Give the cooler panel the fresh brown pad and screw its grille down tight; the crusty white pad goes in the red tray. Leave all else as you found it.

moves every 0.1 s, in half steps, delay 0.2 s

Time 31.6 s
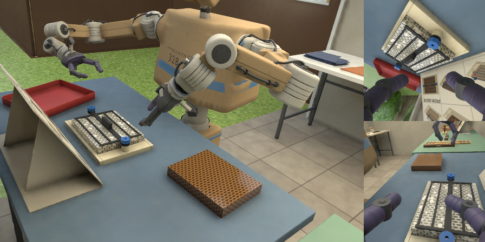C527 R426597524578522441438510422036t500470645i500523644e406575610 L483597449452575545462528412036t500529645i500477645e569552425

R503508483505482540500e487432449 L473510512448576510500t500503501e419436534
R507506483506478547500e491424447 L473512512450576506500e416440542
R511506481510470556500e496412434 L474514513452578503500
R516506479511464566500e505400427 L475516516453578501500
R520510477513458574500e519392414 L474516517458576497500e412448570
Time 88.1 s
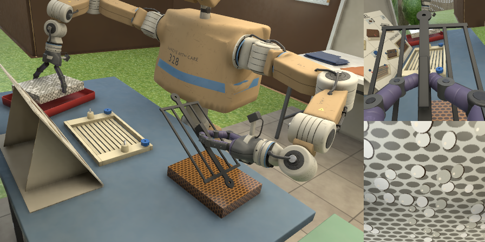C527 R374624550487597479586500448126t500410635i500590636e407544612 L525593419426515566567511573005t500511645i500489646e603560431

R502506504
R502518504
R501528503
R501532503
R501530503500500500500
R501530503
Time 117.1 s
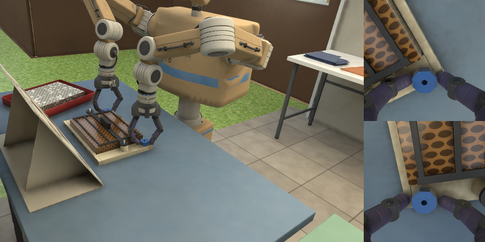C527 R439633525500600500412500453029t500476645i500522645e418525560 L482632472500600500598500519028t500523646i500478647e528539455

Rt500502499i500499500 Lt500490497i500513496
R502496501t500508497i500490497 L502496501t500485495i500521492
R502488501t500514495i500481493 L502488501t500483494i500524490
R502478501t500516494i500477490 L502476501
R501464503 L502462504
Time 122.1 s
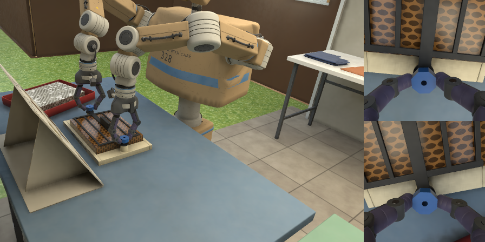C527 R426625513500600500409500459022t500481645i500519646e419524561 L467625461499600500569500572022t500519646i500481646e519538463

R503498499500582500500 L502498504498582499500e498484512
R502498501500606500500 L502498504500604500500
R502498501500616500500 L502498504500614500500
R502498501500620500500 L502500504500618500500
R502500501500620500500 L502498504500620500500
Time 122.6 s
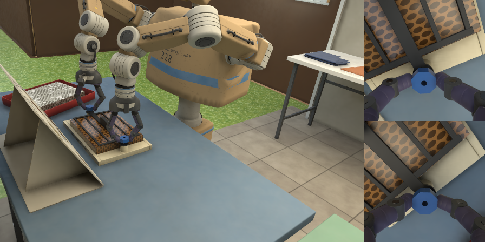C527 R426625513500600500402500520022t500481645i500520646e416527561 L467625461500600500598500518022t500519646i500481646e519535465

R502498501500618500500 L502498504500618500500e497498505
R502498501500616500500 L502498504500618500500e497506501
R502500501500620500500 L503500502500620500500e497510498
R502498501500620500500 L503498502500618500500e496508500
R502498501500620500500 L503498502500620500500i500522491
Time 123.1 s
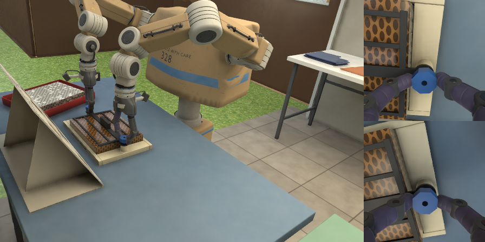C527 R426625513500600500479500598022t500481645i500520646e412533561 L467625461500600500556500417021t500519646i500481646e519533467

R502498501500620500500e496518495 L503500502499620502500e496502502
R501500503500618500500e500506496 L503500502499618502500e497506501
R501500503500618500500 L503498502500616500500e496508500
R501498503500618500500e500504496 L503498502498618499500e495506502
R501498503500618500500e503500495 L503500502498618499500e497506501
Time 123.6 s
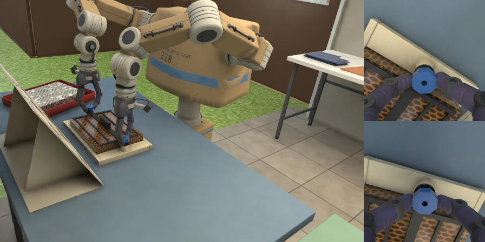C527 R426625513500600499568500573022t500481645i500519646e411536561 L467625461499600500464500407022t500519646i500481646e520532467

R502500504500618500500e505500496 L503500502500618500500e497506501
R502500504500620500500e505500496 L504498500500620500500e497504501
R502498504500620500500 L503498499499620502500e498504499
R502498504500618500500e502502497 L503500499499620502500e497504501
R503500502501618498500 L503500499500618500500e495506502
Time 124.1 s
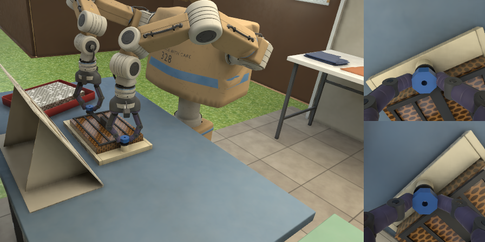C527 R426626513500600499597500477022t500481645i500520646e411536562 L467625461500600500401500485022t500519646i500481646e519532467

R503500502501620498500e503500495 L503498499500620500500e494504503
R502498501500618500500 L503500499500616500500e496504502
R503498502500620500500e502502497 L503500499499620502500e496506502
R503500502500618500500e501502498 L502498501499618502500e496508500
R503500502500618500500 L502498501499618502500
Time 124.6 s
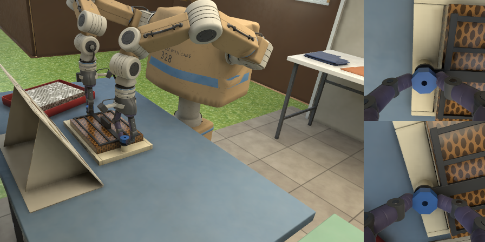C527 R426626513500600500528500404022t500481645i500519646e411536561 L467625461500600500438500579021t500519646i500481646e519532467

R503500499500610500500 L502500501500610500500
R503498499500572500500 L502500501498572499500
hold
hold
hold
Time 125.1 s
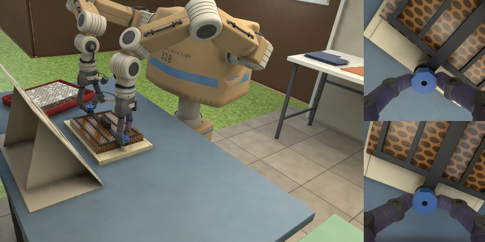C527 R426626513500600500447500415022t500481645i500519646e410538561 L467625461500600499518501598021t500519646i500481646e519530469

Rt500508497i500488496 Lt500492497i500512496
Rt500501500i500499500 Lt500501500i500501500
Rt500498500i500502500 L503498499t500502500i500498500
R503498502500496500500t500496500i500504500 L502496501502494501500t500504500i500496500
R503496502500476500500i500504500e505490498 L502496501502474501500t500505500i500494500
R502494501500450500500 L503494502500450500500t500505500
R502492501500418500500t500498500 L503494502500418500500t500503500i500497500
R503494502500392500500t500498500i500502500 L503494502500392500500t500501500
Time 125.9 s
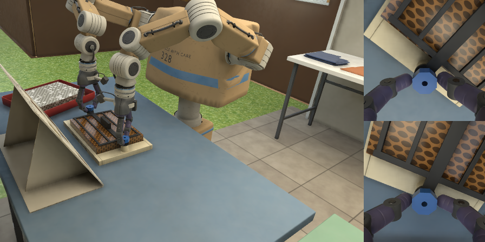C527 R426626513500600500453500412029t500477646i500523646e410538561 L466625461500600500511500599030t500524646i500477646e519531468

R502496504500380500500e511480497 L503496502500378500500
R502496501500378500500 L503496502500378500500
R502496501500376500500 L502498501500376500500
R502498501500376500500e514482496 L503500502500376500500
R502498501500374500500 L503498502500376500500e496520495
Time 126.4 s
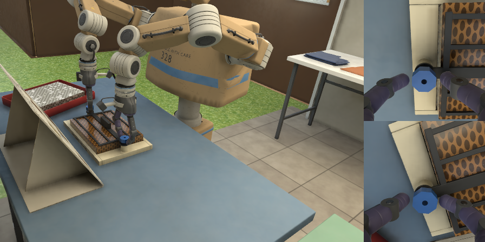C527 R426625513500600500541500409034t500474646i500525646e412533561 L467624461500600500428500569036t500527646i500474646e520535465

R502496501500374500500 L503498502500376500500e495510502
R503496502500378500500i500500501 L503496502500378500500e495502504
R503496502498376499500 L503498502500374500500e493504505
R502496504498378499500e503496499 L503498502500378500500e494504503
R502498501499376502500e497508498 L502498504500378500500e494502506
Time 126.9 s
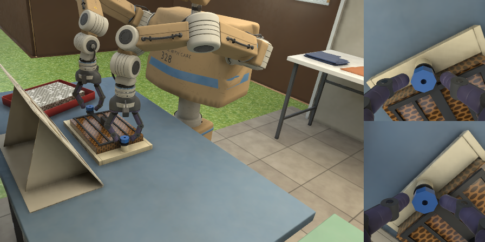C527 R426625513500600500600500496035t500474646i500526646e416527561 L467625461500600500406499467036t500527646i500474646e520538463

R502500501499376502500 L501498503500378500500e494502506
R502498501500376500500e500504496 L502498501502374501500e496506502
R502496501500376500500 L503498502502376501500e497504501
R502498501500376500500e497508498 L504498500502376501500e496502502
R502496501499376502500 L503496502500376500500e495502504
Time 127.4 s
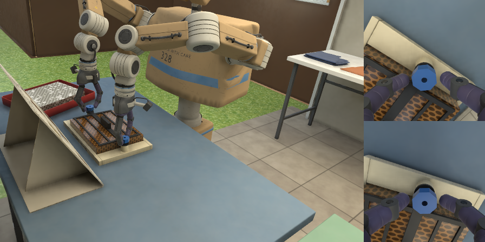C527 R426625513500600500549500587035t500474646i500526647e416526561 L466625461500600500487499401036t500527646i500474646e519538464

R502498504500376500500e497506498 L503496502500376500500e495504504
R503496502500374500500e499506497 L503498502500374500500e496504502
R502498501500376500500e498508496 L503498502502376501500e496504502
R502496501499376502500 L503498502502378501500e496502502
R502496501500374500500e502500497 L503498502502376501500e496502502
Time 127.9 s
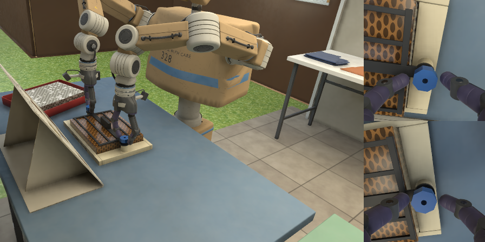C527 R426625513500600500444500583035t500474646i500526647e416527561 L467625461500600499582500443036t500527646i500474646e519538464

R502498501500374500500 L503498502500374500500e496504502
R502500501500386500500 L503498502500384500500
R502498501500424500500 L503498502500424500500
R503496502500470500500 L502498501500470500500
hold
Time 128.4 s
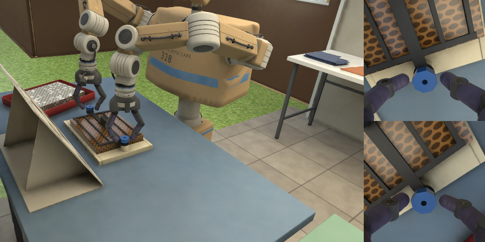C527 R426625513500600500400500490035t500474646i500526647e418525561 L467625462500600500589500546036t500527646i500474646e519539463

L503498502500500500500
hold
R502498501t500504501i500494500 Lt500495500i500504500
R501500503 L503498502
R501502503t500505500i500494500 L506500501t500495500i500504500
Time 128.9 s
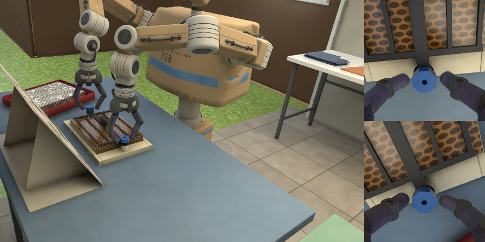C527 R426625513500600500403500477035t500474646i500525647e418525561 L467625461500600500582500557036t500527646i500474646e519540463

Ri500497499 Lt500496500i500504500
R502498501500504500500t500508497i500489496 L503500502500504500500i500502500
R502498501500524500500t500514495i500481492 L503498502500524500500t500493498i500510497
R502498501500550500500t500517494i500476490 L503498502500550500500t500488495i500519493
R502496501500582500500t500516494 L503498502499584502500t500485493i500524490
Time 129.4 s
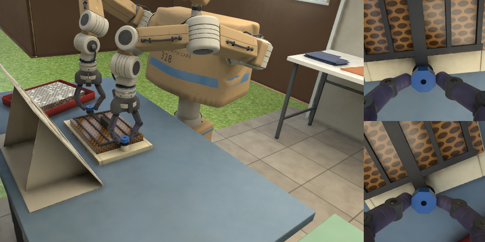C527 R426625513500600500402500478024t500479646i500520646e418525561 L467625461500600500583500556025t500520646i500478647e519540463

R502496501500608500500t500516494 L503498502499610502500t500486494e498478512
R503496502499622502500 L503496502500622500500t500485494i500524490
R503496502499626502500 L502496504500624500500
R502498501500624500500 L502496501500622500500
R502498501500624500500 L503496502500624500500i500523491
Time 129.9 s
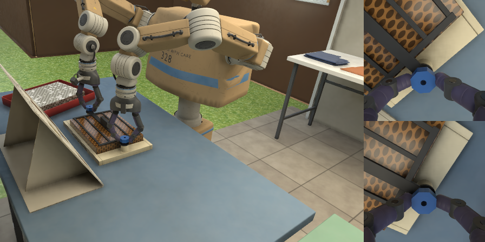C527 R426625513500600500414500551022t500480646i500519646e415529561 L467625461500600500599500484022t500518645i500480646e520536464

R502496501500624500500e493518496 L503496502500624500500e496492511
R503496502500622500500 L503496502499622502500e495500504
R503498502500624500500 L502496501499622502500e496502502
R503496502500622500500 L502496501500622500500e496504502
R502498501500626500500e500506496 L503496502498626499500e495504504
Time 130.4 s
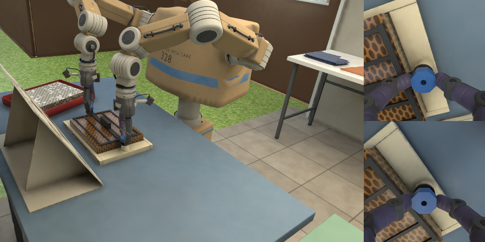C527 R426625513500600500517500599022t500480646i500519646e411535562 L467625462500600500520500402022t500519645i500480646e520532466

R501498503500624500500 L503498502497624501500e496504502
R501496503500624500500e505498496 L504498500499624502500e497502501
R501498503501624498500 L503496499500624500500e497504501
R502498501500624500500e503500495 L504496500500624500500e495504502
R501496503500624500500 L504498500498622499500e496504502
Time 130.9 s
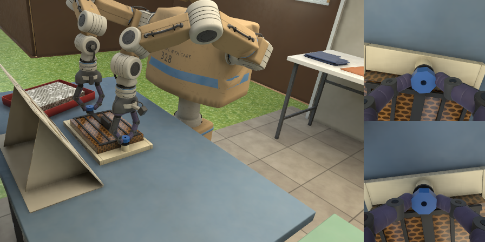C527 R426626513500600499596500529022t500480646i500519646e410536562 L467625462500600500421500438022t500519645i500480646e520532467

R502496504500624500500e505498496 L504498500499624502500e496502502
R502498504501624498500e505500496 L504496500499624502500e497502501
R503498502500624500500e503500495 L504496500500624500500e497504501
R502498501500622500500e502502497 L504498500498622499500e495506502
R502496501500622500500 L503498499498622499500e496506502
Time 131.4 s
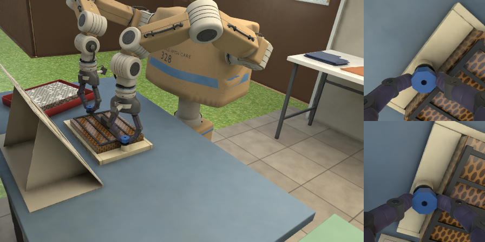C527 R426626513500600500576500435022t500480646i500519646e411536562 L467625462500600500405500532022t500519646i500481646e520532467

R502496501500626500500e502502497 L503498499500624500500e497504501
R502498501500626500500 L503498499500626500500
R502498501500616500500e497510498 L504498500500616500500
R502498504500574500500 L503498502500574500500
R502496504500530500500
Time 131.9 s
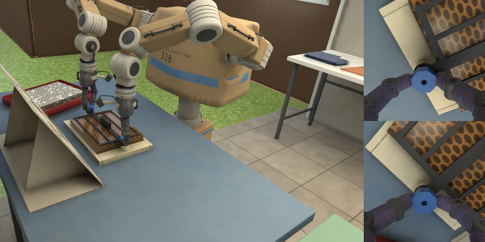C527 R426626513500600500467500406022t500480646i500519646e410537561 L467625462500600500496500600022t500519646i500481646e519530469

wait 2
Rt500512496i500482493 Lt500488496i500517494
Rt500504499i500494498 Lt500496499i500506499
Rt500499500i500501500 Lt500501500i500499500
R502496501500494500500t500497500i500503500 L503496502500496500500t500503500i500497500
R502496501500474500500t500495500i500504500 L503496502500476500500t500504500i500496500
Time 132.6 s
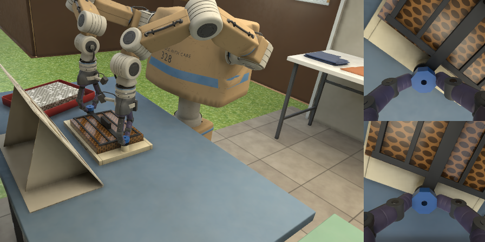C527 R426626513500600500447500416023t500480646i500520646e410538562 L467625462500600500518500598023t500520646i500480646e519530469

R502494501500450500500 L502494501499450502500
R503494502500418500500i500503500 L502494501499416502500
R504496500500392500500i500502500e511482497 L502496501500390500500t500502500
R502498501500380500500t500499500 L502498501500380500500t500502500i500499500
R502496501500376500500i500501500 L503498502502376501500i500499500
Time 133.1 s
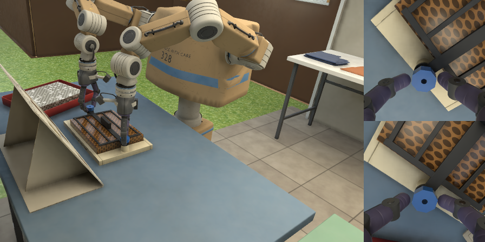C527 R426625513500600500478500402032t500475646i500524646e410536562 L467625462500600500484500599031t500524646i500476646e520531467

R502496501500376500500e513480498 L503498502500376500500
R502496501500374500500 L503498502500374500500t500501500i500499500
R502498501500376500500 L503498502500376500500
R502498501500376500500e515482494 L503498502500374500500e496512500
R503496502500376500500 L502498501500376500500e492502507
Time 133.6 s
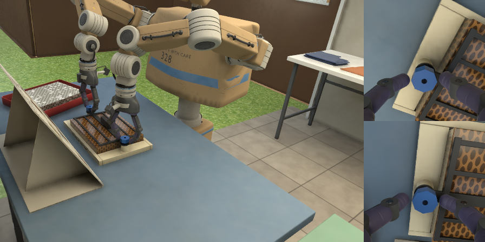C527 R426625513500600500576500435035t500474646i500525646e413531561 L467625462500600500405500531034t500526646i500475647e520537464

R503496502500374500500e508490498 L502496501500374500500e494500506
R502498501500378500500 L503496502500376500500e496504502
R502498501498376499500e499504497 L503498502500374500500e496504502
R502496501498378499500 L503498502502378501500e494504503
R501498503500374500500e497508498 L503498502502374501500e496502502
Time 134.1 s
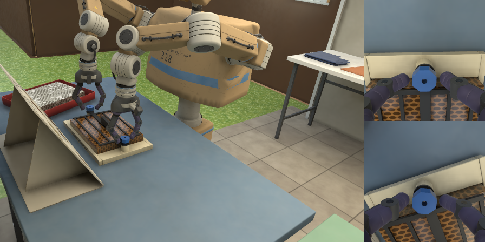C527 R426625513500600500587500549035t500474646i500525646e416527561 L467625462500600499439499421035t500526646i500474647e520539463

R502496501499376502500 L503498502500376500500e494500506
R503498502499374502500e499506497 L503498502500374500500e495504504
R503496502499376502500e499506497 L501496503500374500500e495506502
R502498501500376500500 L503498502502374501500e497504501
R502496501500374500500e502502497 L502498501502374501500e495500504
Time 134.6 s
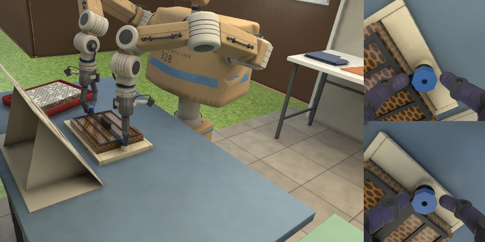C527 R426625513500600500506500600035t500474646i500525646e416526561 L467625462500600499533500406035t500526646i500474647e520538463

R502498501500376500500 L503498502500376500500e496504502
R502498501500374500500e497508498 L502496504500374500500e495506502
R502496501500376500500 L503498502500374500500e496504502
R502498504500374500500 L503498499502374501500e497504501
R502496501500384500500 L502496501502384501500e497504501
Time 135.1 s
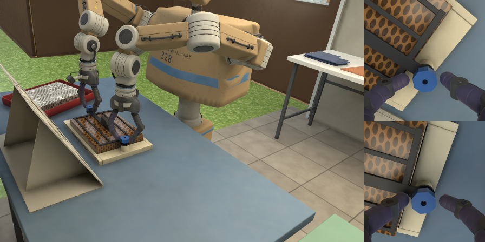C527 R426625513500600500414500551035t500474646i500525646e416526561 L467625462500600500599500487035t500526646i500474647e519539463

R502498501500426500500e505498496 L503498502500424500500
R502498501500472500500
hold
L502496501499500502500
hold
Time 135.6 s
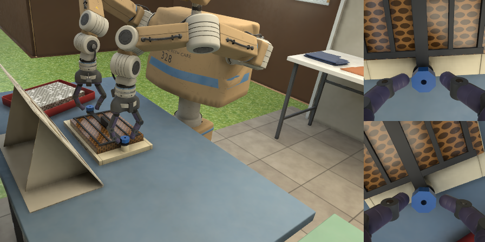C527 R426625513500600500403500476035t500474646i500525646e418525561 L467625462500600500579500561035t500526646i500474647e519539463

hold
R503498502t500505500i500495500 L505500503t500495500i500505500
R503500502
Rt500505500 Lt500495500i500505500
R503498502500504500500t500501500i500499500 L503498502500504500500t500499500i500501500
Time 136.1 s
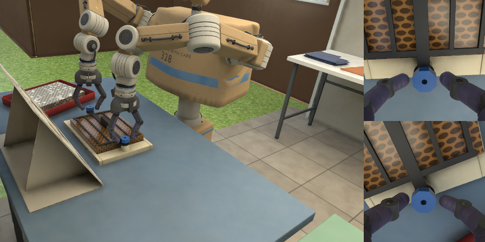C527 R426625513500600500403500476033t500475646i500525646e418525561 L467625462500600500579501561034t500526646i500475647e520539463

R503498502500524500500t500505498i500493498 L503498502500524500500t500496499i500507498
R502498501499550502500t500511496i500484494 L503498502500552500500t500490496i500516494
R502498501499582502500t500516494i500476490 L503498502500584500500t500485494i500524490
R503498502500608500500 L503498502500608500500e496478516
R502496501500620500500t500516494 L503498502500620500500t500485495i500523491
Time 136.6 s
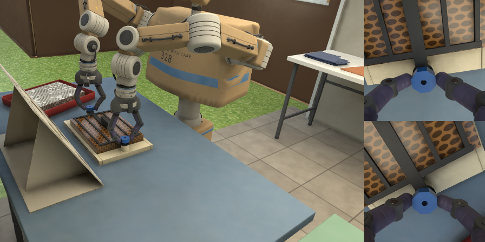C527 R426626513500600500400500493024t500480645i500520646e417526561 L467625462499600500589501546024t500520645i500480646e520539463

R502496501500624500500t500515494i500477491 L503496502500624500500
R502498501500624500500 L503498502500626500500
R503498502500624500500e489520499 L502498501498624499500
R503498502500626500500 L502498501499624502500e494500506
R503498502500622500500 L503498502500622500500e498510496
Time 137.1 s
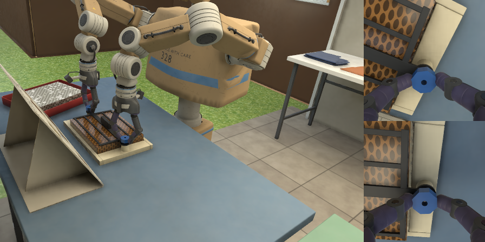C527 R426626513500600500453500588022t500481645i500519646e412532561 L467625462500600500578500437022t500519645i500481646e519532467

R502498501500624500500 L503498502500626500500e498510496
R502496501500622500500 L503498502500624500500
R502498501500626500500e500508496 L503498502500628500500e496502502
R502498501502624501500 L503498502500626500500e497506501
R502496501502626501500e506496494 L503498502499626502500e498508499
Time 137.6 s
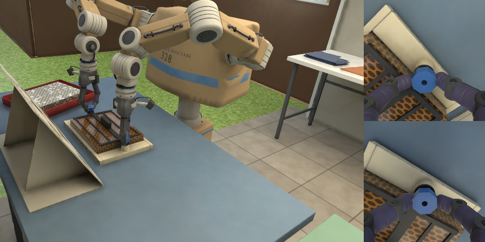C527 R426626513500600500547500588022t500481645i500519646e410536562 L467625462500600500490500400022t500519646i500481646e520532467

R503498502500626500500 L502498501499624502500e497504501
R503498502500626500500e501498498 L503498502500626500500e496508500
R502498501500624500500e501500498 L503498502500624500500e495506502
R502498501500622500500e502502497 L503498502500624500500e495502504
R502496501500624500500e501504498 L503498502499626502500e494502503
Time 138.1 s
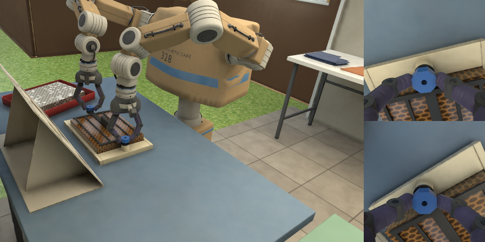C527 R426626513500600500600500496022t500481645i500519646e411536561 L467625462500600500406500465022t500519646i500481646e520532467

R502498501500624500500e502502497 L502498501499624502500e496504502
R502498501500624500500e502500497 L503498499500624500500e497506501
R502496501500622500500 L504498500498624499500e495506502
R502498501500624500500e501502498 L503498502500624500500e496506500
R503498502500624500500 L502498501500624500500
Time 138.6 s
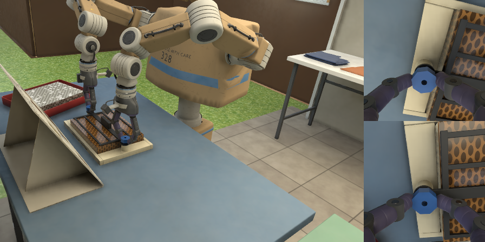C527 R426626513500600500542500409022t500481645i500519646e411536561 L467625462500600500427500568022t500519646i500481646e520532467

R503498502500614500500 L502498501499614502500
R502498501500576500500e497510498 L502498501499576502500
R502498501500532500500 L503498502500532500500
hold
hold
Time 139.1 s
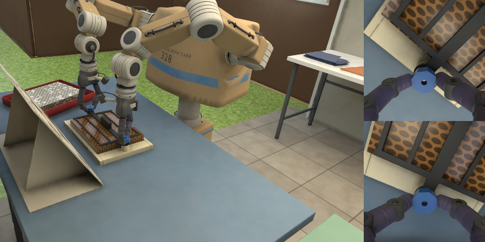C527 R426626513500600500448500414022t500481645i500519646e410538561 L467626462500600500516500599022t500519646i500481646e519530469

Rt500512496i500483494 Lt500489496i500517494
Rt500504499i500494498 Lt500496499i500506499
R502496501t500499500i500501500 Lt500501500i500499500
R503496502500496500500t500497500i500503500 L502496501500496500500t500503500i500497500
R503496502499476502500t500496500i500504500 L502496501500476500500t500505500i500496500
R502496501499448502500 L502496501500448500500
R502496501500416500500 L504496500500416500500
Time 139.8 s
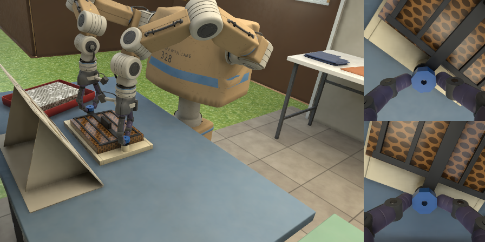C527 R426626513500600500449500414027t500478646i500522646e410537561 L467625462500600500515500599027t500522646i500478646e519530469

R503496502500390500500t500498500i500502500e511482497 L504496500499390502500t500502500
R503496502500378500500 L502498501500378500500i500499500
R502496501500374500500 L502498501500374500500i500499500
R502496501500374500500t500499500 L503498502500372500500
R501498503500376500500e515482494 L503498502500376500500
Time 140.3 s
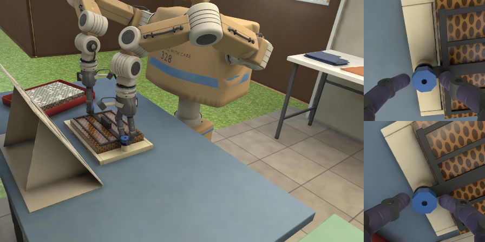C527 R426625513500600500532500405034t500474646i500525646e412534562 L467625462500600500435500576034t500526646i500475647e520534465

R503498502500374500500 L503496502500374500500
R502496501500374500500 L503498502500376500500e492512502
R502496501499374502500 L503498502500374500500e494500506
R502498501499376502500 L501498503500376500500e494500506
R502498501500374500500e506496497 L503498502500374500500e494502503
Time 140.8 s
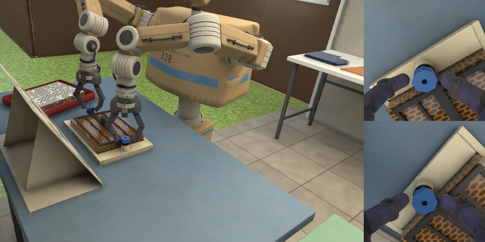C527 R426625513500600500600500498035t500474646i500525646e415528561 L467625462500600500406500465034t500526646i500475647e520539463

R502496501500376500500e497506498 L502498501500374500500e495504504
R503498502500374500500 L503498502500372500500e496504502
R502496504500374500500e499504497 L502496504500374500500e496506502
R502496501500376500500 L503496502502376501500e496502502
R502498501500374500500e499506497 L502498501502374501500e495500504
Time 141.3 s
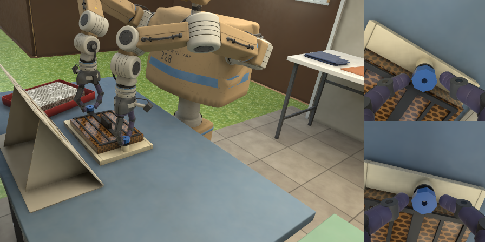C527 R426625513500600500546500589035t500474646i500525646e416527561 L467625462500600499491499400034t500526646i500475647e520539463

R502498501499374502500e499506497 L502498501500376500500e495502504
R502498501499372502500 L503498502500374500500e497506501
R502496501500376500500e499504497 L503498502500376500500e497506501
R503496502500374500500 L503498502502374501500e496502502
R502498504500376500500e497506498 L502498501502374501500e496502502
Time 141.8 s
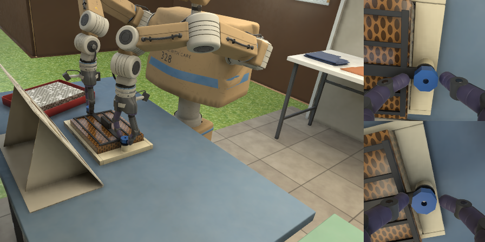C527 R426625513500600500449500586035t500474646i500525646e417526561 L467625462500600500579500439034t500526646i500475647e520539463

R502498501500376500500 L503496502500376500500e496504502
R502498501500376500500 L503498502500376500500e496504502
R502496501500384500500 L503498502500382500500
R503496502500424500500 L503496502500424500500
L503498502500468500500
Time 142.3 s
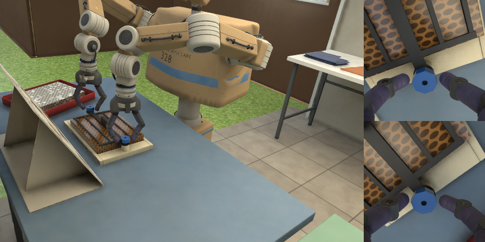C527 R426625513500600500400500493035t500474646i500525646e417526561 L467625462500600500590500544034t500526646i500475647e520539463

L502498501
hold
Rt500505500i500496500 Lt500495500i500505500
R502500501 L503500502
R501502503i500496500 L504502500i500505500
Rt500504500i500496500 Lt500499500i500501500
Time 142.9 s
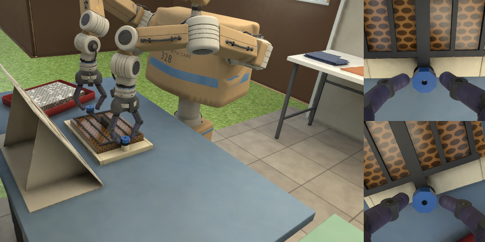C527 R426625513500600500404500471031t500476646i500524646e419524560 L467625462500600500577500564030t500524646i500477647e519540463

R502498501500504500500t500502499 L503498502500504500500t500494498i500510497
R502498501500524500500t500508497i500489496 L503498502500526500500t500488496i500519493
R502498501500550500500t500513495i500481492 L503498502500552500500t500484494i500524490
R502496501500586500500t500515494i500478490 L503496502500586500500e500482509
R502496501500610500500t500516494i500478491 L503496502500608500500t500484494i500523490
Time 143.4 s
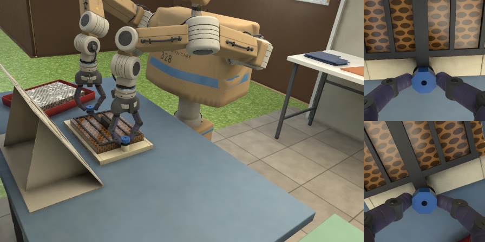C527 R426626513500600500402500482023t500480645i500520646e418525560 L467626462500600500584500554022t500520645i500481646e519540463

R502496501499622502500 L503496502500622500500t500485494
R502496501499624502500 L503496502500626500500
R502496501500624500500 L503498502500626500500e497476517
R503496502500626500500 L502498501500626500500
R502496504500626500500 L503496502500626500500e497492510
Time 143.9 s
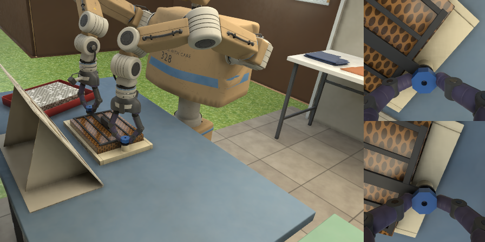C527 R426626513500600500423500564022t500481645i500519646e414529561 L467626462500600500595500470022t500519645i500481646e520535465

R502496504500626500500 L503496502500624500500e500504500
R502496501500628500500 L504498500500626500500e498506499
R502496501500626500500 L503496499500626500500e497504501
R502498501500624500500e500508496 L503496499499624502500e497502501
R502496501502626501500 L503498502499626502500e497504501
